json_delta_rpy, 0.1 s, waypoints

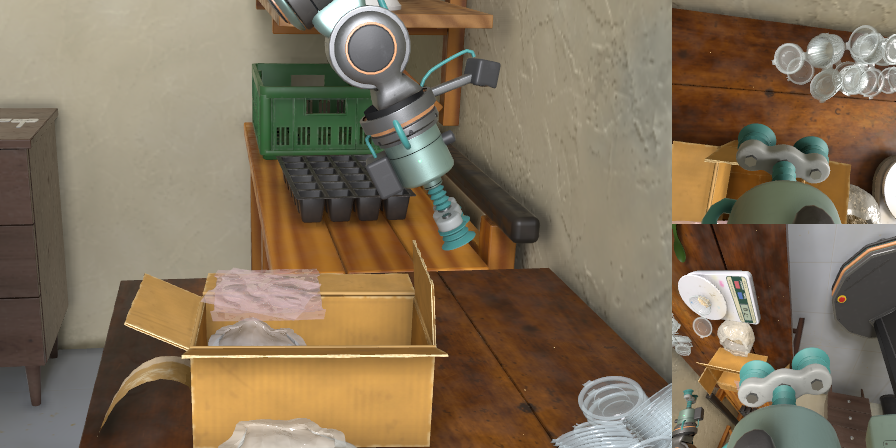R 529 6 998, -11 44 -89, -55 -77 -31, 40. L 534 574 915, 38 26 -89, 57 -82 0, 40. Camera 916 -122 1172, -57 76 -30, 80 60 2

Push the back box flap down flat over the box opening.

{"right": {"position": {"x": -1.3, "y": 0.2, "z": 0.7}, "rotation": {"roll": 0.0, "pitch": -0.1, "yaw": 0.0}}, "left": {"position": {"x": -1.4, "y": -0.2, "z": -0.4}, "rotation": {"roll": 0.4, "pitch": -0.2, "yaw": 0.3}}}
